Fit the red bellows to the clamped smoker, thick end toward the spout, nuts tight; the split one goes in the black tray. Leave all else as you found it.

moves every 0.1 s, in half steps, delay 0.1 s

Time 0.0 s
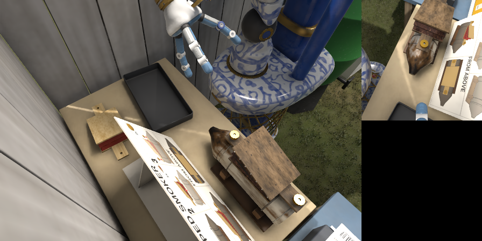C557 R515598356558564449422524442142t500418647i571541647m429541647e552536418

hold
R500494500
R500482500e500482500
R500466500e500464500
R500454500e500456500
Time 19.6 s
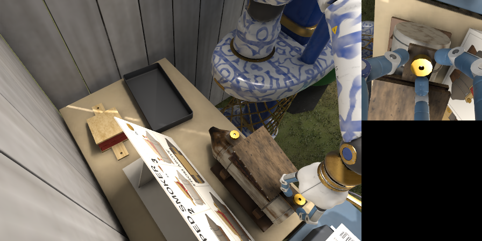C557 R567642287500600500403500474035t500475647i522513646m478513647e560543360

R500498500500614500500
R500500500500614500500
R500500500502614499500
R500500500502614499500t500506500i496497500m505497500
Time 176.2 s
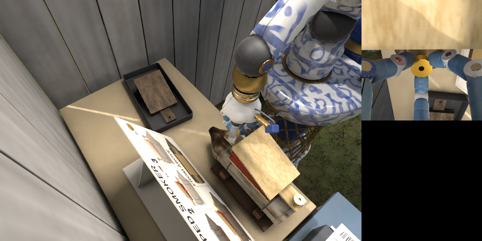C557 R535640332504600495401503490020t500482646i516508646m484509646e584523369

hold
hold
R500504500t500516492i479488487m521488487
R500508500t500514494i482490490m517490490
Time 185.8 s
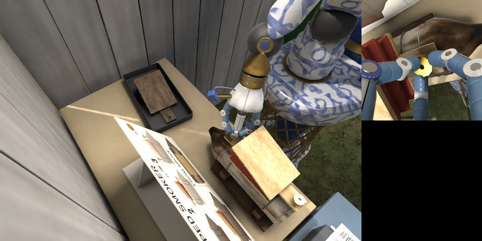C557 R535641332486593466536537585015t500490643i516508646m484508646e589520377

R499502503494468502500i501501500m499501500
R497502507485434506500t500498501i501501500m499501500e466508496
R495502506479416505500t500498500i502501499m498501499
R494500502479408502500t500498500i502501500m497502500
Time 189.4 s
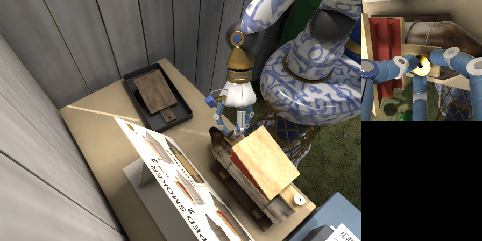C557 R535641333508587452486549586021t500486643i519509645m480508646e582522374

R492500498493402497500t500494502m500502500
R495502496500402500500t500493502i501502501
R498502494503402505500t500494502i501502501m500503500
R499500491507404510500t500496502
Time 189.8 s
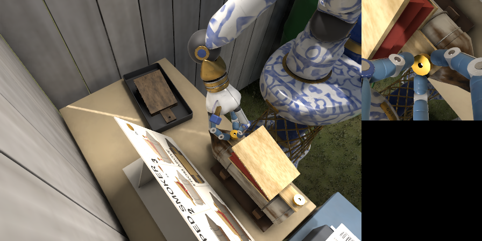C557 R534642333540586468432551553026t500480645i519510646m480510646e569530366

R502500492506406515500t500501502i498500501m503499501
R507500493505406521500t500503501i497499500m504498500
R508500494502418521500t500505500i496498500e530498477
R505500497501454512500t500506500i500499500m505497500
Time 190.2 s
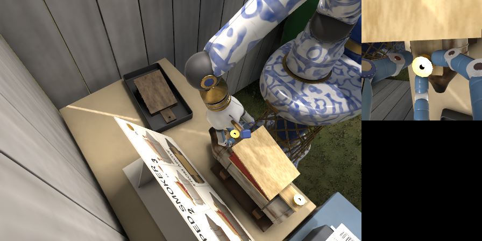C557 R535642332539592501408539496025t500480647i518511647m482510647e568534359

R502500499501486504500t500505500i501500500m501500500
Rt500501500i498499500m503499499
Rt500508495i487493494m513494493
R500500500499512498500t500516491i477487487m523488486
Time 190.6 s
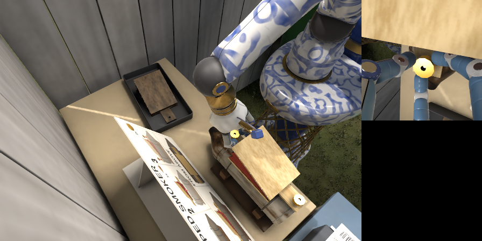C557 R535642332535593506408536484023t500483647i518511647m482509647e571534357

R498500501499548496500t500520489i473485483m528485482
R497500502500582493500t500513493i481490489m521490488
R499500503499594491500t500514493i479489488m522490488
R499500503497594492500t500517491i476488485m525489485
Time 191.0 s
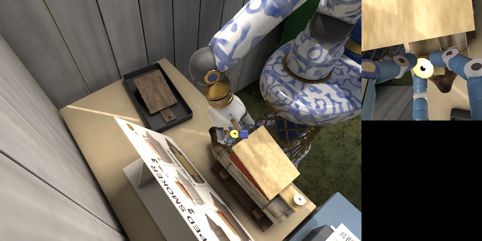C557 R535642332538592490411539523019t500485646i517509646m483508646e570533360

R501500504497594495500t500518490i474487483m527488483
R502500503499594498500t500518490m528487482
R504502502500594500500i474487483m527486482
R504500502503594501500
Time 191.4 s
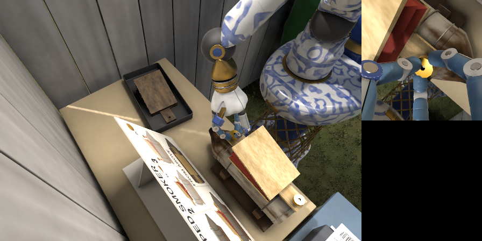C557 R535642332523591465449542575015t500491643i516508646m483508646e574527367

R504502499504594499500
R504502499507594500500
R504502499509592499500e552482513
R503502498508580497500t500508496i483492491m519492490
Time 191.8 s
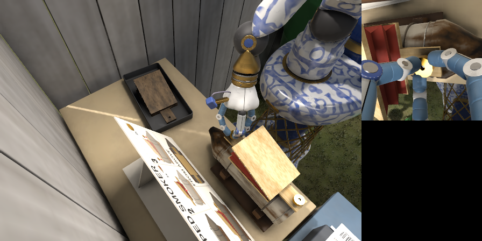C557 R535642332495592461513539591015t500490643i516507646m483507646e585521374

R503502498506546498500t500502499i496498498m505498498
R500504500502504499500t500499500i500501500m499501500
R499504503491460501500t500499500i501501500
R497502507483428504500t500498500i501501500m499501500
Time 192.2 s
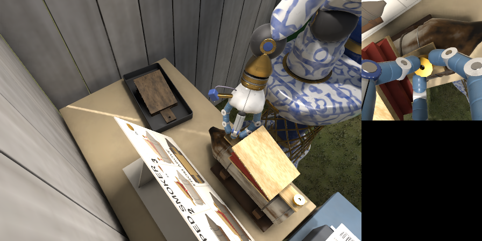C557 R535642332486592464534538586018t500489643i518508646m481507647e591520375

R493502505481412504500t500498500i502501500m498502500
R491502501481406501500t500497500i502502500m497502500
R493500500484402498500i501501500
R493500500491400497500m499501500
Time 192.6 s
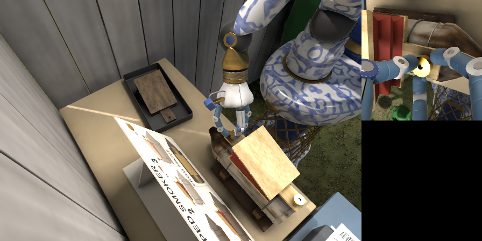C557 R535642333513587452477550584023t500486643i520509646m479509647e579523373

R493500497497400499500t500496501i500501500
R496500493502402503500t500494502i500502500m501502500
R499500491506404508500t500494502e481532455
R502502492507406514500t500497502i498500500m503501500e500524457
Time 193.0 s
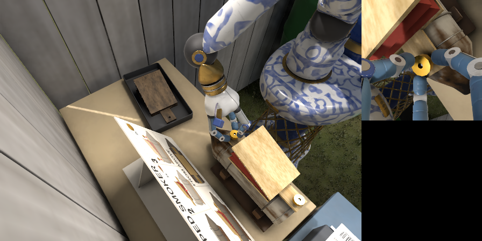C557 R534642332542587473426550546027t500481645i520510646m479510647e568532364

R504502492506406520500t500501502i496498500m505498500
R508500494503408522500
R507500496501438516500t500504500i496498500m505498500
R503500498500476507500t500505500i500500499m501501500
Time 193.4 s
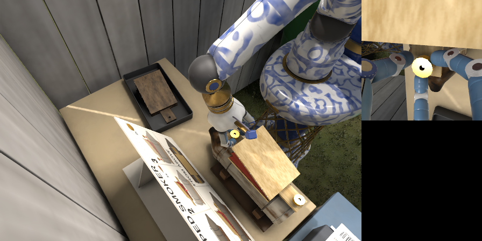C557 R535642332537593504408537488024t500481647i518510647m481509647e570534357

Rt500505500
R500500500500502500500t500503499i495497498m507498498
R498500501501532497500t500510494i484491492m517491491
R498500504500570493500t500517490i475486486m526486484
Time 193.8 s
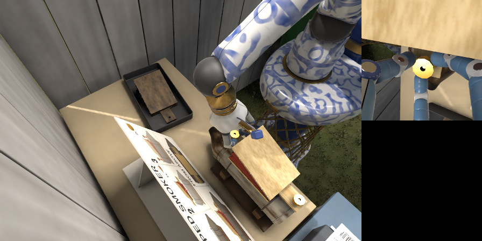C557 R535642332535593505408536487022t500483647i517510646m482510647e571534357

R499500506499590491500t500520488i473486483m529484481
R501500504497596492500
R501500504497596495500t500518490i473489483e519476528
R502502503498596497500i474488483m528486482
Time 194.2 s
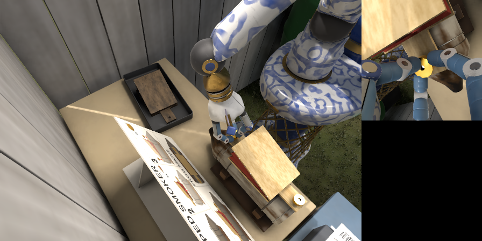C557 R535642332535591479422541547015t500490642i516506646m483508646e571531362

R504500502499596498500
R506500501500594500500
R506500501503594501500
R504500499507594500500
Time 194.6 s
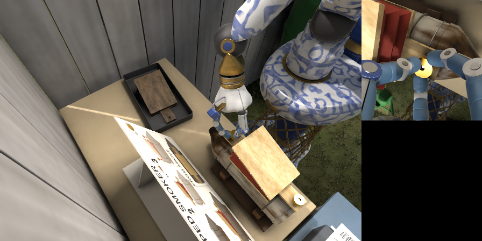C557 R535642332512591460473542587015t500491642i516506646m483508646e579525369

R504502499509594499500
R505502497508590497500t500510494i477490486m524488485
R503502498505562497500t500504498i490496495m511494495
R502502499503522498500t500499500i500501500m499500500
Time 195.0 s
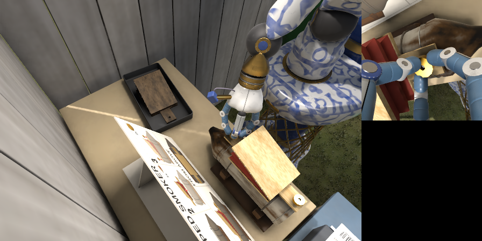C557 R535642332486593465535538586015t500490642i517506646m483508646e589520375

R499502503496474501500t500499500i500501500
R499502506485436506500t500498500i501501500m498501500e466508496
R496502505480416506500t500498500i501501500m498501500
R492500503481406504500t500498500i502502500m497502500
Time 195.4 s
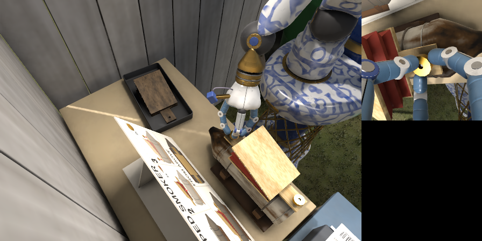C557 R535642333495590456512544589020t500487643i519507646m481509647e587520376

R491500501484404498500t500497500i502502500m498501500
R490500500491404497500t500497501m499501500
R493500497496402498500t500495502i500502500m500501500
R494502495501402502500t500494503i500502500
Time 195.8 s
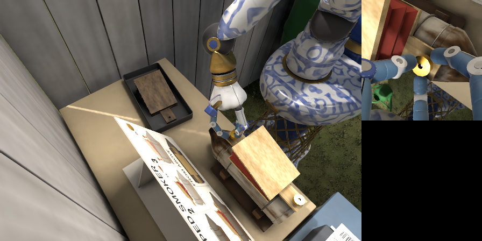C557 R534642333528586457452552571025t500484643i521509646m479510647e574527368

R497502492504404507500t500494503
R502500492508406512500t500496502i500502501m500501500
R504500492507406517500t500503501i496499501m505498500
R507502493503406522500i496499500m505498500
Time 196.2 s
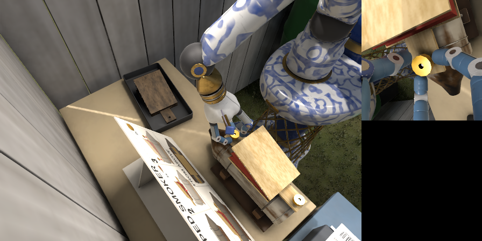C557 R535642332544589489414545522030t500478646i520511647m479511647e567534360

R507502496501428519500t500505500i495497500m505498500
R503500498500466510500t500505500i499500500m501501500
R502500499t500504498i494496497m507498497
Rt500511494i484490491m518491491
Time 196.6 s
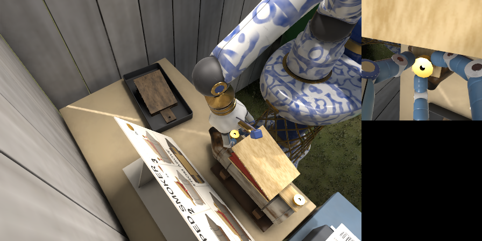C557 R535642332535593506408536483023t500483647i517511647m482509647e571534357

Rt500518489i475484483m526486483
Rt500520489i474483482m528485481
R500500500500506500500
R501500502501540497500t500517491e501500502
R502502503500576493500i475485483m526487483
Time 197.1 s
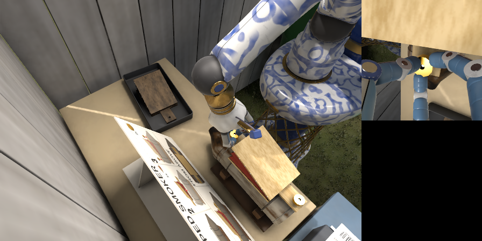C557 R535642332536593504407536489015t500490643i516509646m484508646e571534357

R502502503499592491500t500513493
R503500505497596492500
R505500504498598494500
R506500501498598497500
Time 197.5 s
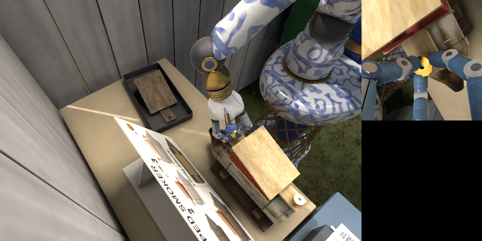C557 R535642332534591477423541549015t500490643i516509646m484508646e572531362

R506500501499598498500
R506500501502596499500
R506500498504596499500e552472527
R505500497506598498500
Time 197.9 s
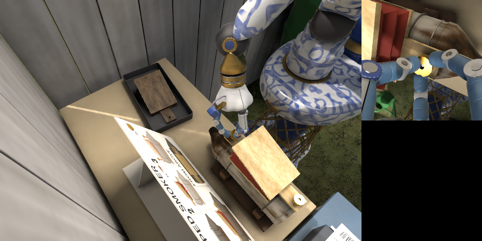C557 R535642332510591460476541588015t500490643i516509646m484508646e580524370

R505500497508598497500
R503502498508590497500t500510494i480490488m520489488
R502502496505556497500t500504498i493496497m507496497
R499502498502514499500t500499500i501500500m499500500
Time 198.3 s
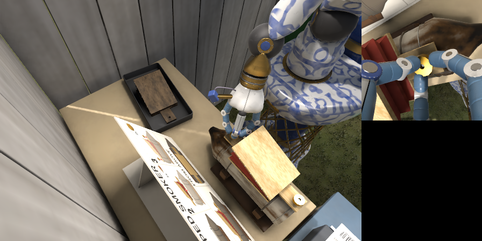C557 R535642332485593466537537585015t500490643i516509646m484508646e590520375

R497502502492470503500i501501500m499500500
R497502507483434504500t500497500m499500499
R495500506481414504500t500497500i501501499m499501499
R491500504479406502500t500496501i503501500m497502500
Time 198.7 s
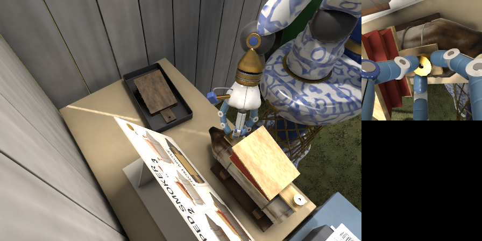C557 R535642333496590456510544589019t500487643i518510646m482509646e587520375

R489500502484404498500t500497501m497502500e428538455
R490500500491404497500t500497501i501500500m499501500e433544451
R493500497496404498500t500495501m500501500e442544454
R495500496501404502500t500494502i500501500
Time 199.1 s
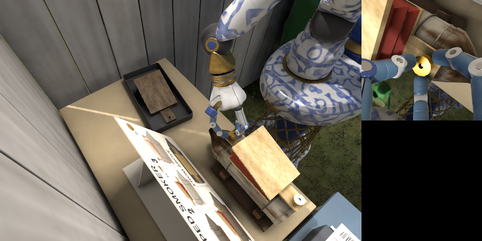C557 R534642333530586458450552569025t500484644i520511646m480510646e573527367

R497502492506404508500t500495502
R500502490507404514500
R506500491505406518500t500503501i497498501m504499501
R508500494503408522500
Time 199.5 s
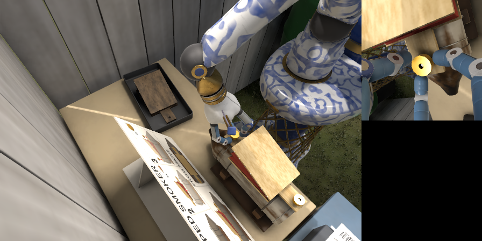C557 R535642332543590490412545518029t500478646i520512646m480511646e568534359

R505500497502434518500t500504500i496498500m504498500
Rt500505500i499499500m501500500
R502500499501496502500t500505500
Rt500501500i497498499m503499499
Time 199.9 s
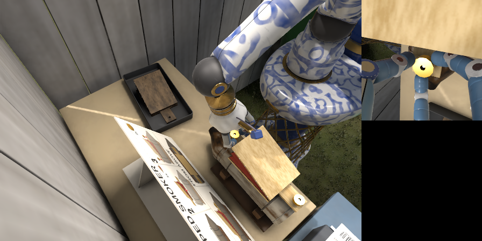C557 R535642332535593506408536484023t500483647i518511647m482510647e572534356

R500500500499528498500t500508495i486492493m514492493
R499500503498568494500t500515491i477486486m524486486
R499500506499592491500t500518490i476486485m526485483e500490517
R501500504499596491500t500518490i474486483m528484482
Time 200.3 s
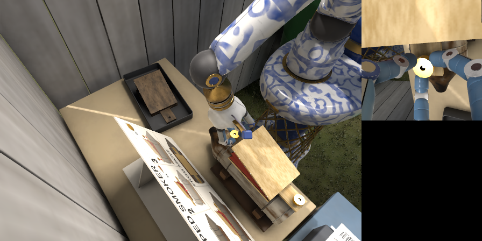C557 R535642332538592494409538515019t500486645i517509646m483509647e571533358

R504500502495596493500i474486483
R505500504498596497500m527485482
R505500504499596498500
R506500501502594499500m527486482
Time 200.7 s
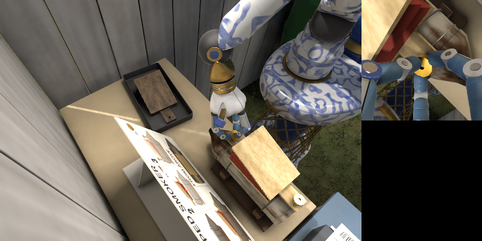C557 R535642332526591467443542571015t500490643i516508646m483508646e574528364

R507500500504594499500
R506500498506596501500
R506500498507596500500
R505500497509594496500t500512493i477488486m525487485e551488511
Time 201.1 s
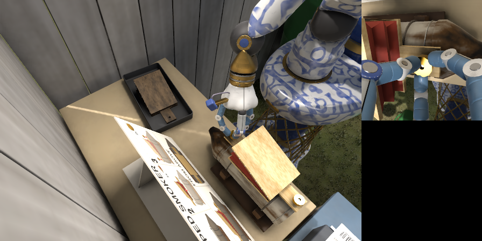C557 R535642332497592460505540592015t500490643i516508646m484508646e585522372

R502500496507566496500t500506497i489494495m512494494
R501502497502526499500t500500499i500501500m499500500
R498502501494480502500t500499500i500501500m499500500
R498502504486440505500t500498500i501501499m498500500
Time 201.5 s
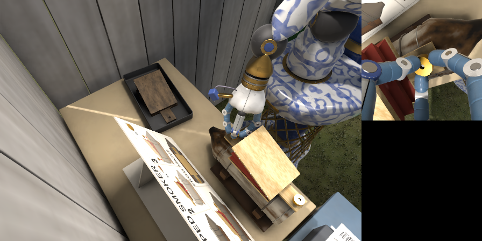C557 R535642332485593466538538584017t500489643i517508647m483509647e592520374

R496500505482418505500t500497500i501500499m499501499
R493500504481408504500t500496500i503501499m497502499
R492500503483404500500i503501500m497502500
R490500500488402496500t500496501i502501500m498501500
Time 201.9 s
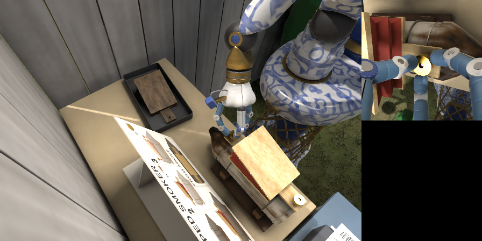C557 R535642333509587452483549586023t500485643i519510646m480510646e582523372

R492500498494402499500t500495502i501501500m500501500e437546451
R495500496501402502500t500494503i500501501
R497502492504404507500t500495502
R499502491505404511500
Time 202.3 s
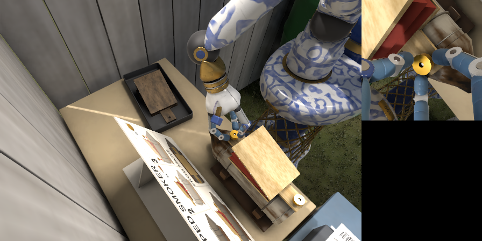C557 R534642333540586470430550551029t500480646i521511646m480511646e569531363

R504500492507404517500t500503501i496499500m504498500
R507500493506406523500i495498500
R507500493502424521500
R505500497500462510500t500505500i500500499m504498500
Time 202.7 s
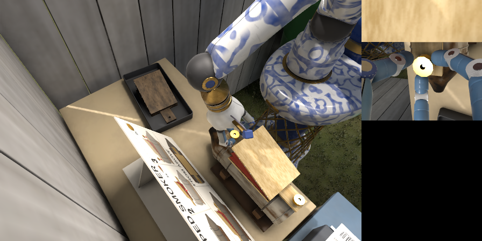C557 R535642332538592503408538493025t500481647i518511647m482510647e570535356

R502500499499490503500t500505500i501500499m500501500
R500500500t500505500
Rt500504498i494496498m506497497
R498500501501520497500t500511493i484490492m518491491
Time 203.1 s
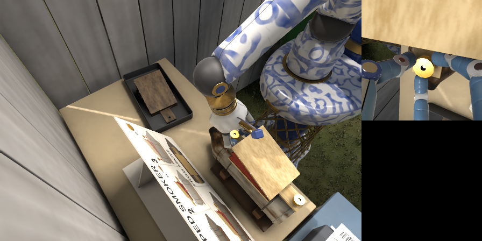C557 R535642332535593506408536483023t500484648i519511646m481510647e572534356

R497500502501558494500t500518489i475485485m527485484e498500504
R498500504500586493500t500515491i479489488m522488487
R499500503497594492500t500514492i478490487m522488487
R501500504497596492500t500510495i478490488
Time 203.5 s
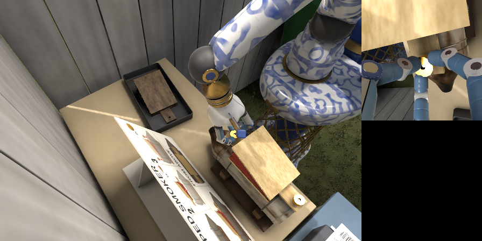C557 R535642332538592489412539526015t500490643i517507646m483509646e572533357

R502500503498596497500t500511495i477489487m523488487
R502500503499596498500t500512494i476489486m524488485
R504500502502594499500t500513493i476489485m526488484
R504500499503594501500t500513492i475488484
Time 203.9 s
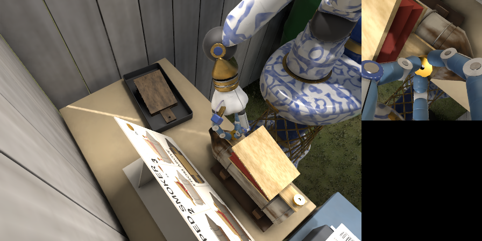C557 R535642332522591464453542578015t500490644i516507646m483508646e576527365

R504500499506594501500t500514492m527487483e555472528
R504500499509594499500
R503500498509594496500
R502502499508576497500t500508496i485493492m516492492
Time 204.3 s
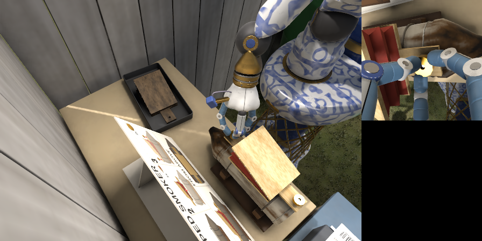C557 R535642332493592462518538591015t500490644i517507646m483508646e587521372

R501502497504538499500t500501500i498499500m501499500
R498502501497494499500t500499500i501501500m499500500
R498502504488450503500t500498500i501501500m499500500
R496502505482422505500t500498500i501501499m499500499
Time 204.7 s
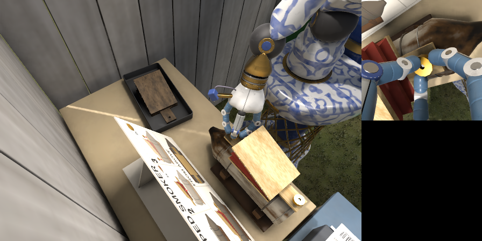C557 R535642332487592463533539586018t500489644i518508646m481509647e591520374

R493500505481408504500t500497500i502501499m498501499
R492500503481402501500t500496500i503501500m497502500
R491500501486402497500i502501500m497502500e429542452
R492500498492402496500t500494501i501501500m499501500e435548450
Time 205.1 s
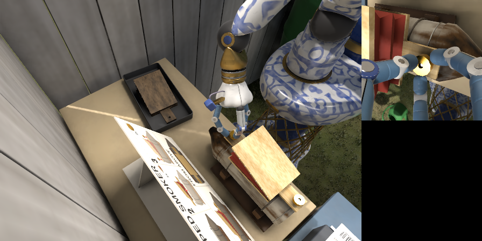C557 R535642333515586452473550582024t500485644i520509646m479510646e579524370

R492500496499400498500t500494502i500502501m501501500
R496500493502402503500t500494502i500502501
R500500493505404511500i500502501
R504500492506404515500t500501501i497500500m503499500
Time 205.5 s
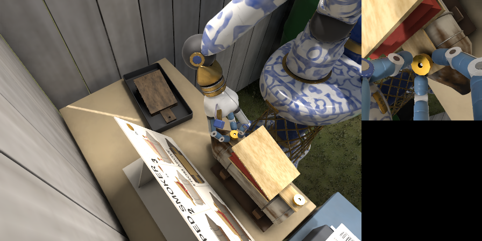C557 R534642333543587475424549543029t500479646i520511647m479511646e569533361

R507500493505404521500t500503501i495498500m504498500
R505502494503414522500t500504500m504498500e532498476
R505500497502450513500t500505500i496497500m504498500
R502500499501484504500t500505500i500500499m500501500
